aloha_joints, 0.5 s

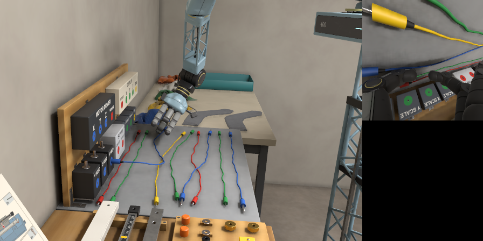R joints 10 85 -33 95 -60 -62 -22, 699 -281 25, 54 29 -79, 8 92 39, 23, tips 0 -24 158, 30 123 159, 0 22 160, -30 123 158. Torso joints 840. Base. Camera 880 1143 529, -18 -94 -30, -98 18 4
[0.169, 1.476, -0.569, 1.653, -1.039, -1.088, -0.389, 0.15, 0.000, -0.024, 0.158, 0.030, 0.123, 0.159, 0.000, 0.022, 0.160, -0.030, 0.123, 0.158, 0.840, 0.000, 0.000, 0.000]

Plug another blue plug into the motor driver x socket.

[0.150, 1.459, -0.579, 1.750, -0.993, -1.121, -0.456, 0.15, 0.000, -0.024, 0.158, 0.030, 0.126, 0.156, 0.000, 0.022, 0.160, -0.030, 0.125, 0.156, 0.840, 0.000, 0.000, 0.000]
